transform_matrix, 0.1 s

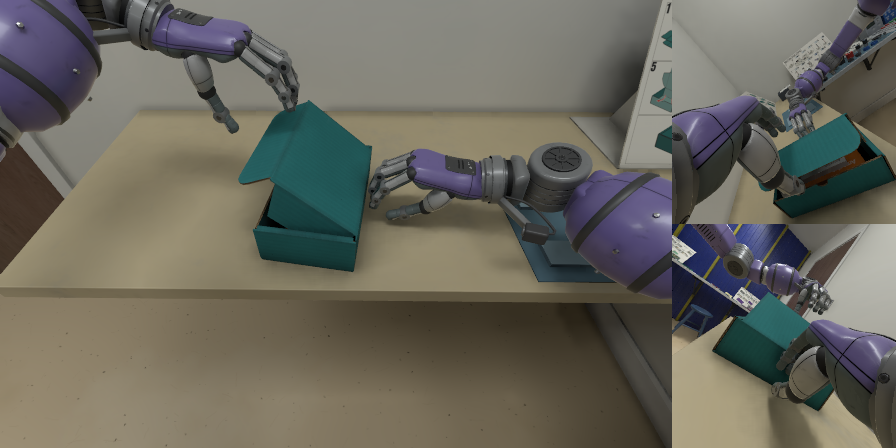R 567 -77 796, 14 64 -75, 16 74 66, 20, tips 15 29 124, 21 64 126, 4 65 125, -12 65 121. L 610 101 928, -3 -41 -91, 8 91 -41, 76, tips 15 -1 124, 21 -92 125, 4 -92 125, -13 -93 122. Base. Head 0 47. Camera 208 0 1143, 68 0 -73, 0 -100 0
right matrix: -0.978 0.156 0.137 0.567 0.208 0.737 0.643 -0.077 -0.001 0.658 -0.753 0.796; gripper: 0.020; thumb: 0.015 0.029 0.124; index: 0.021 0.064 0.126; middle: 0.004 0.065 0.125; ring: -0.012 0.065 0.121
left matrix: -0.996 0.078 -0.033 0.610 0.085 0.909 -0.407 0.101 -0.002 -0.409 -0.913 0.928; gripper: 0.076; thumb: 0.015 -0.001 0.124; index: 0.021 -0.092 0.125; middle: 0.004 -0.092 0.125; ring: -0.013 -0.093 0.122
base: 0.000 0.000 0.000
head: -0.003 0.821

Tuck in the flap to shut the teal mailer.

right gripper: 0.021; middle: 0.004 0.065 0.126; ring: -0.013 0.065 0.121
left middle: 0.005 -0.092 0.125; ring: -0.012 -0.094 0.122
